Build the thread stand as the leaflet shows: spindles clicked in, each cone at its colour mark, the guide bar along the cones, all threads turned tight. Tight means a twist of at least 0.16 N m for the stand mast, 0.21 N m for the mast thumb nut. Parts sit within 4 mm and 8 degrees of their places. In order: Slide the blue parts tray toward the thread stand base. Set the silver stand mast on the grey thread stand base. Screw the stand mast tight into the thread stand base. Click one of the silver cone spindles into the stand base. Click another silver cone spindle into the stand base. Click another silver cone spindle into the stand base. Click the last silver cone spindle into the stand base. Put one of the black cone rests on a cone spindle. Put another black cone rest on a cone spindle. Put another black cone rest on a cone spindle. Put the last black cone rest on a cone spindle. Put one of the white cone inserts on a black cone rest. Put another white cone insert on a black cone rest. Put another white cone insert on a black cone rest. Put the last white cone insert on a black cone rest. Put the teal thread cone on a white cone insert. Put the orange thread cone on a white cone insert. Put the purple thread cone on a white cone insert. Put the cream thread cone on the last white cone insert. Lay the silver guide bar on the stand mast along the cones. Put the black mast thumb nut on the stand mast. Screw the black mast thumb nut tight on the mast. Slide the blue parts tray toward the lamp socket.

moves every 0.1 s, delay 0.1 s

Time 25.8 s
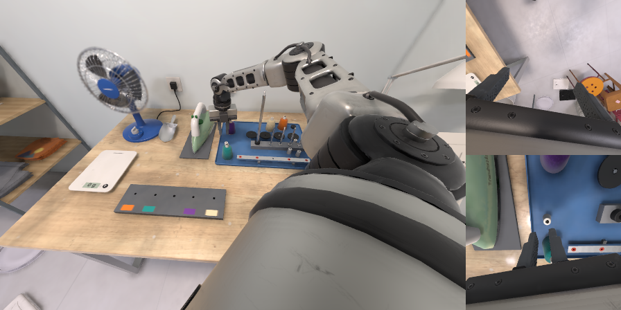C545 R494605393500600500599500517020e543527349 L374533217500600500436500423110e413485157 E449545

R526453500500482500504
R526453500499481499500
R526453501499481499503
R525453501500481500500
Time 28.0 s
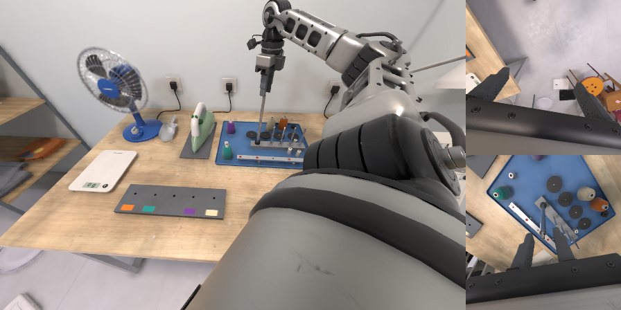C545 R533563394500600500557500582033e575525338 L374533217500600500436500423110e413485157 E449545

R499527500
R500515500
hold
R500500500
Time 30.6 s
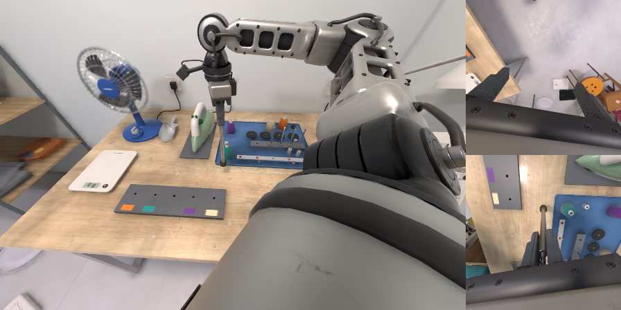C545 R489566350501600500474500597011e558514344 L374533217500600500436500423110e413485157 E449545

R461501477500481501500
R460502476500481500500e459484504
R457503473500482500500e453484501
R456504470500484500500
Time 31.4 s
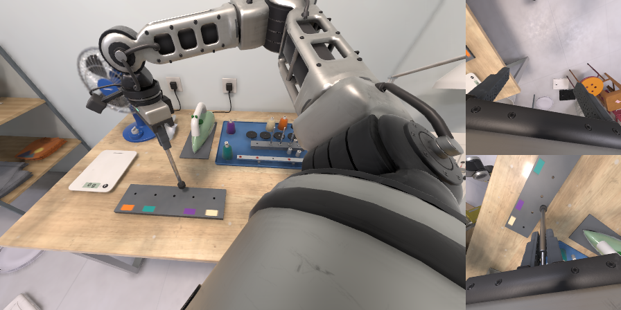C545 R455569328501600500432500573011e524505345 L374533217500600500436500423110e413485157 E449545

R490502491500498500500
hold
R500500500
R500500500
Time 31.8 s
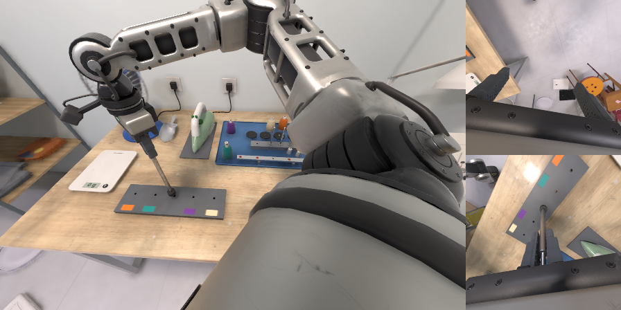C545 R449571323501600500429500570011e517505343 L374533217500600500436500423110e413485157 E449545

hold
R501502502
R501504504
R501506503
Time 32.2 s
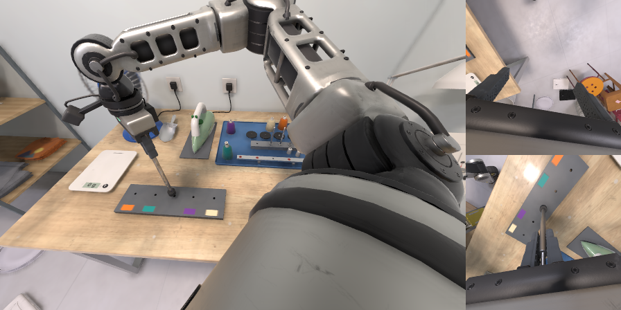C545 R449571324500600500429500570011e517506344 L374533217500600500436500423110e413485157 E449545

R500508501
R500508500e499500500
R500507500
R500504500
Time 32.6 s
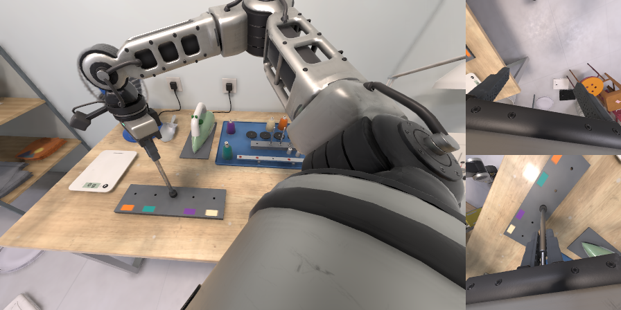C545 R449575324501600500429501570011e517507344 L374533217500600500436500423110e413485157 E449545

hold
hold
R500502500500521500500
R500502500500542500500
R500502501500550500500e500494498
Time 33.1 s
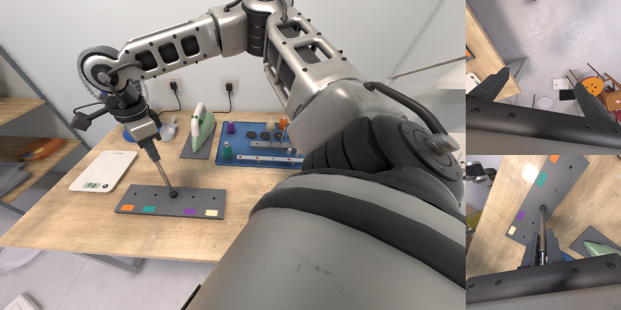C545 R449575324500600500438500578011e517507344 L374533217500600500436500423110e413485157 E449545

R499502501500551501500
R499502501500551500500
R499502501500551500500e499493497
R499502501500551500500
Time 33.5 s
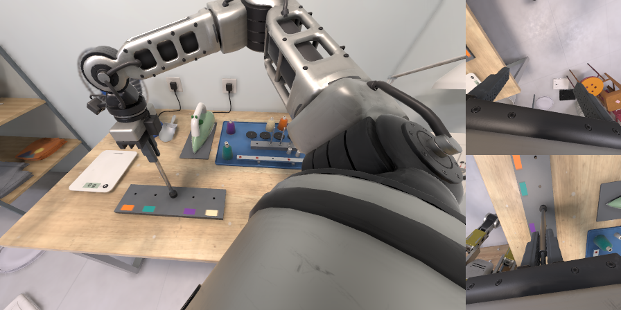C545 R449575324501600500509500600011e517504343 L374533217500600500436500423110e413485157 E449545

R499502501500551500500
R500501501501551500500e499491496
R500501501501551500500
R500501502501551500500
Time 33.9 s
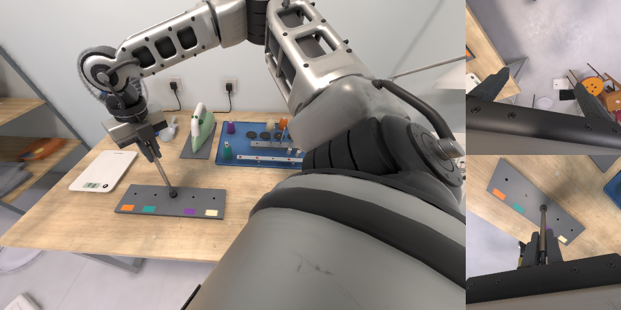C545 R449575324500600500575500566011e516501341 L374533217500600500436500423110e413485157 E449545

R500501502501551500500e498490495
R500501502501551500500
R500501502501551500500e499499499
R500501502501550500500
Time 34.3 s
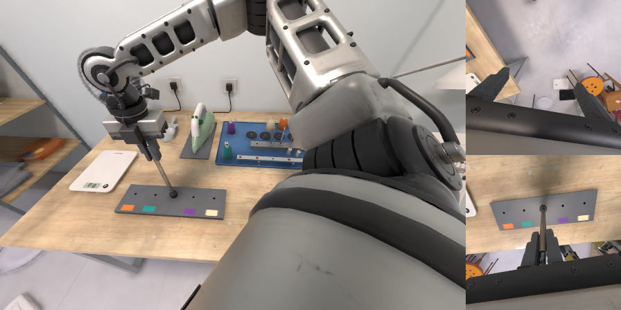C545 R449575324500600499600500494011e516497340 L374533217500600500436500423110e413485157 E449545

R500501502501550500500
R500501502500551500500
R500501502500547500500
R501501501500529500500
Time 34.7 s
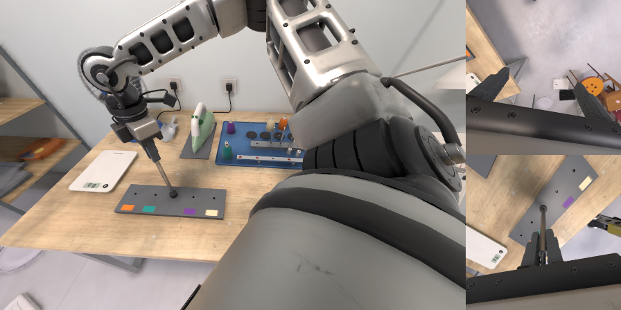C545 R449575324500600500568500427011e515495339 L374533217500600500436500423110e413485157 E449545

R501501501500511500500
hold
hold
R501501501500499499513
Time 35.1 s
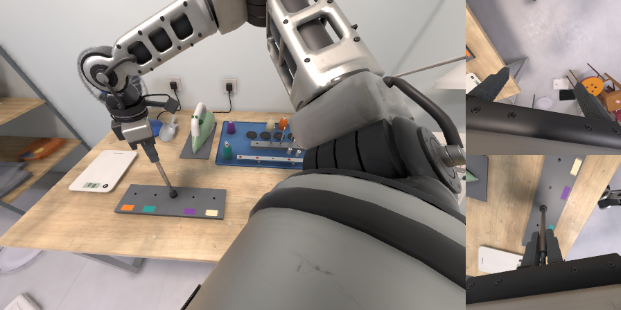C545 R449575324500600500546500411011e515494338 L374533217500600500436500423110e413485157 E449545

hold
hold
hold
R500500500500496501500
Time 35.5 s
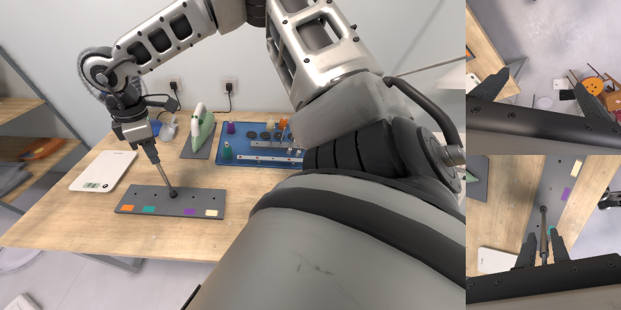C545 R449575324501600500547500412024e515494338 L374533217500600500436500423110e413485157 E449545

R500500500500477501500
R500500500500456500500
R499500500500447500500
R499500500500446500500e501507504
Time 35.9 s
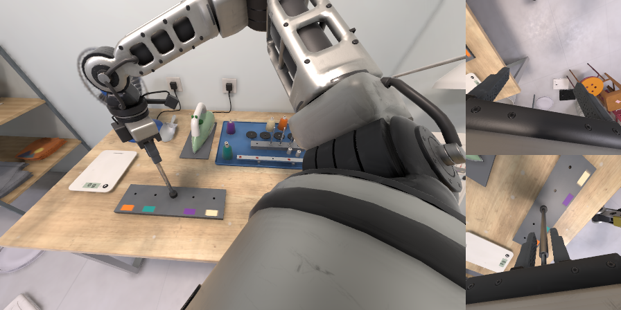C545 R449575324500600500574500433024e516496339 L374533217500600500436500423110e413485157 E449545

R500500500500446500500
R500500500500445500500
R500500500500445500500
R500500500500446500500
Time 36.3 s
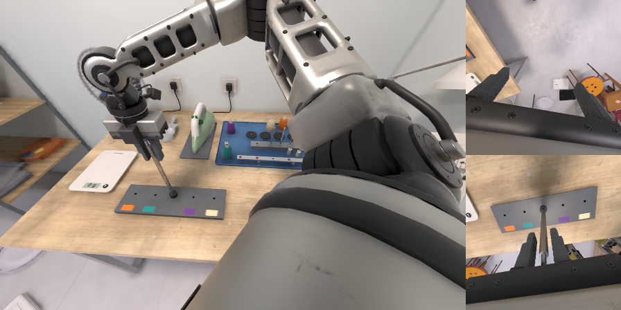C545 R449575324500600500600500509024e516500341 L374533217500600500436500423110e413485157 E449545

R500500500500446500500e501507503
R500500500500445500500
R500500500500445500500
R500500500500445500500e501505502
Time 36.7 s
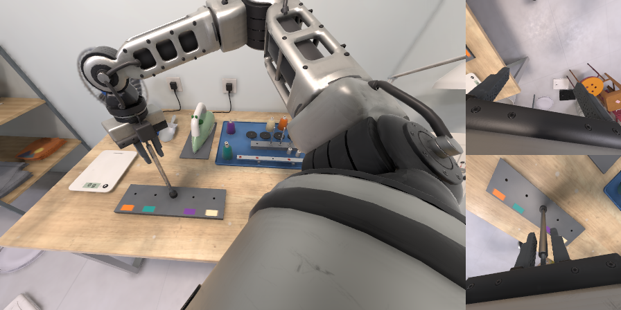C545 R449575324501600500560500580024e517504343 L374533217500600500436500423110e413485157 E449545

R500500500500446500500
R500500500500446500500
R500501500500445500500
R500501500499445500500e502505502
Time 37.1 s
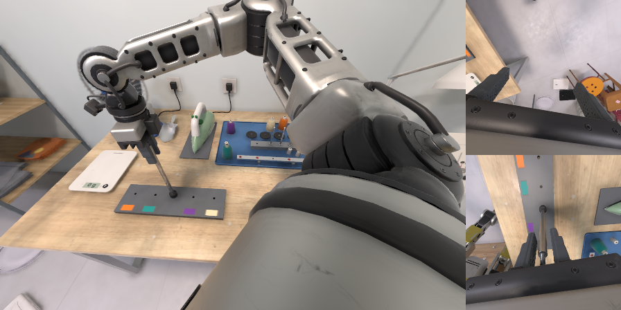C545 R449575324500600500482500598024e517507344 L374533217500600500436500423110e413485157 E449545

R500500500499446500500
R500499500500446500500
R500500500500445500500
R500500500500445500500e502504502
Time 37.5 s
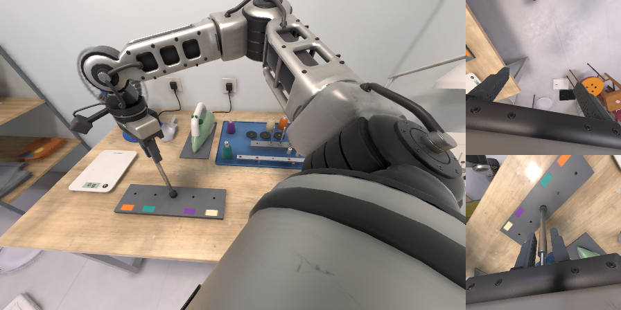C545 R449575324500600500415500553024e517510345 L374533217500600500436500423110e413485157 E449545

R500500500500446500500
R500500500500446500500
R500501500500445500500e501504501
R500500500500445500500
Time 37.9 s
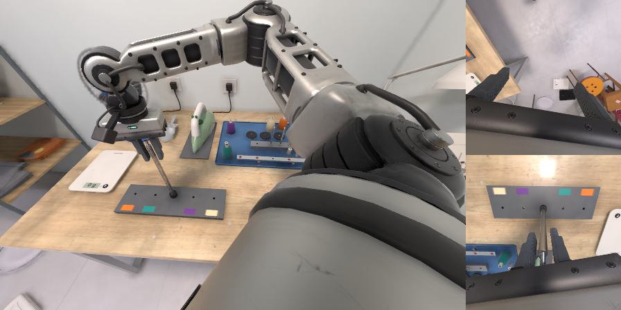C545 R449575324500600500404500473024e518512346 L374533217500600500436500423110e413485157 E449545

R500499500500445500500
R500500500500445500500
R500501500500446500500e500503501
R500500500500450499500
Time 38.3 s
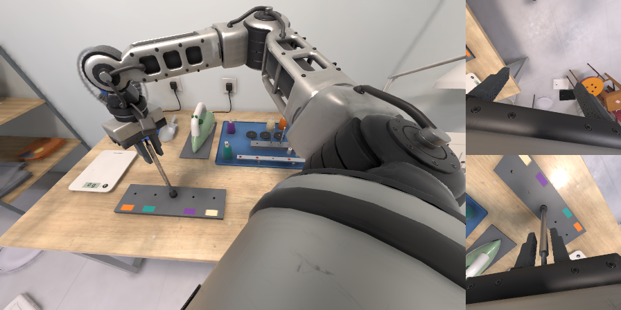C545 R449575324500600500456500410024e518514346 L374533217500600500436500423110e413485157 E449545

R500500500500468499500
hold
hold
R500500500500500500476
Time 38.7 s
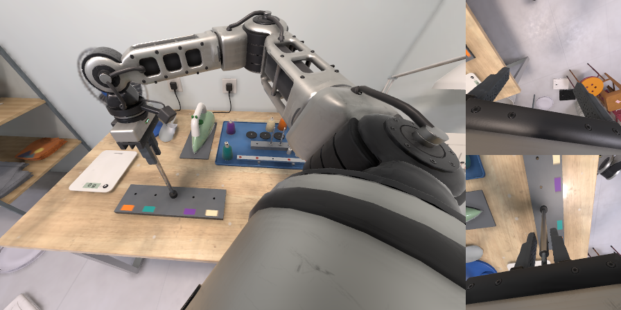C545 R449575324501600500503500400024e517515346 L374533217500600500436500423110e413485157 E449545

hold
hold
hold
hold
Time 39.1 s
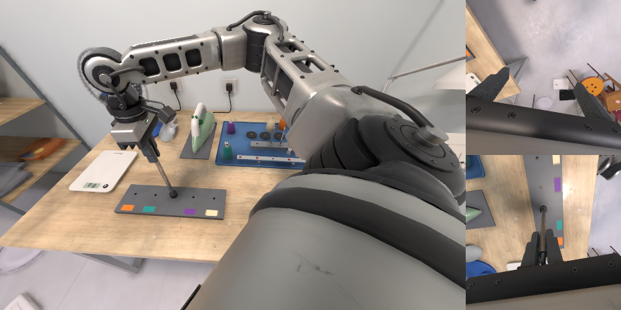C545 R449575324501600500504500400011e517515346 L374533217500600500436500423110e413485157 E449545

hold
R500500501500524500500
R500500501500547500500
R500500501500554500500e501494499
R500500501500555500500
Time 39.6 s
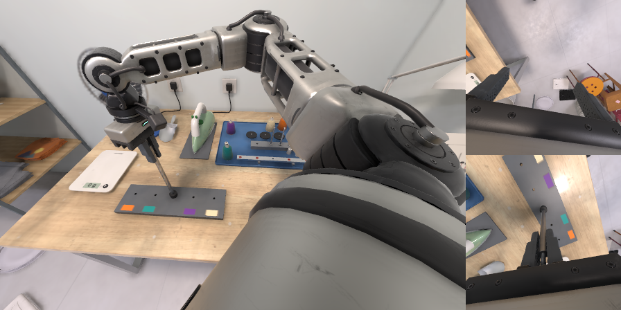C545 R449575324501600500460500408011e517515346 L374533217500600500436500423110e413485157 E449545

R500500501501555500500
R500500501501555500500e499494498
R500500501501555500500
R500500501501555500500
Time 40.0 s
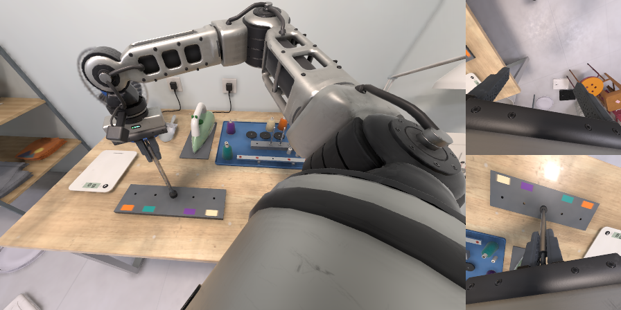C545 R449575324500600499405500468011e517512346 L374533217500600500436500423110e413485157 E449545

R500500501501555500500e499493498
R500500501501554500500
R500500501501554500500
R500500501501555500500e499493498
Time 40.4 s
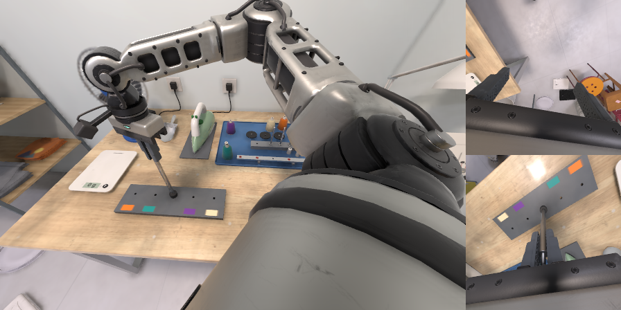C545 R449575324500600499412500548011e518510345 L374533217500600500436500423110e413485157 E449545

R500500501501555499500
R500500501500555499500
R500500501500555500500e499492497
R500500501500554499500
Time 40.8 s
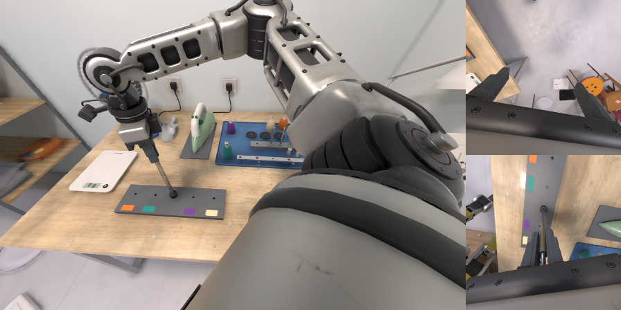C545 R449576324500600500477500597011e517508344 L374533217500600500436500423110e413485157 E449545

R500500501500554499500
R500500501500555500500
R500500501500555499500e498491496
R500500501500555499500
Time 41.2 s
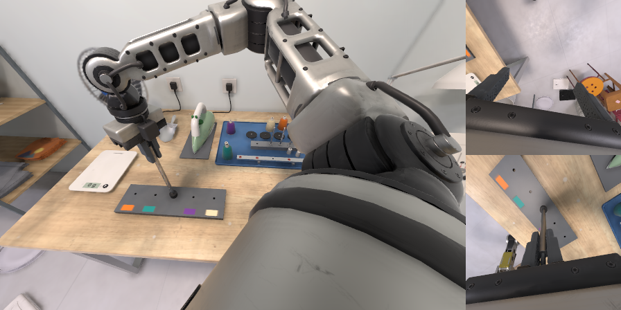C545 R449575324500600500557500582011e517505343 L374533217500600500436500423110e413485157 E449545

R500500501500555500500
R500500501500555500500
R500500501500555500500e498490495
R500500501500554500500
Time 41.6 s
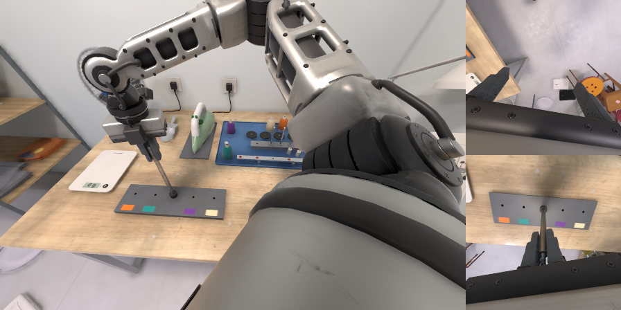C545 R449575324500600500599500513011e517502342 L374533217500600500436500423110e413485157 E449545

R500500501500554500500
R500500501500555500500
R500500501500555500500e497488493
R500500501500551500500
